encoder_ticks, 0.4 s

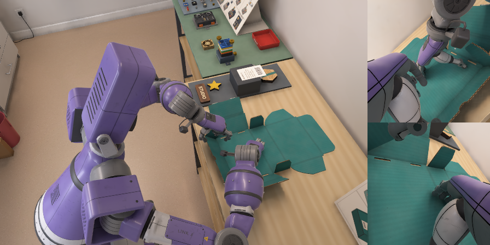R joints 99 38 -71 100 63 -61 16, 566 -52 868, 2 0 -100, 72 69 1, 96, tips 13 -22 117, 21 115 118, 3 119 118, -13 117 115. L joints 95 28 -54 129 49 -105 56, 456 19 973, 1 0 -100, -93 36 -1, 40, tips 14 -9 117, 15 -85 118, 6 -44 74, -10 -40 66. Torso joints 364. Base. Camera 200 -595 1898, 15 62 -77, 93 -34 -10
3171,2486,1235,3191,2764,1359,2235,96,13,-22,117,21,115,118,3,119,118,-13,117,115,3133,2367,1436,3516,2602,858,2690,40,14,-9,117,15,-85,118,6,-44,74,-10,-40,66,364,0,0,2048

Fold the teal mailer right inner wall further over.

3165,2485,1230,3188,2766,1360,2231,96,15,-23,117,21,115,118,4,115,119,-13,117,115,3137,2368,1437,3509,2612,859,2689,44,15,-6,118,15,-89,118,6,-44,76,-10,-40,67,363,0,0,2048
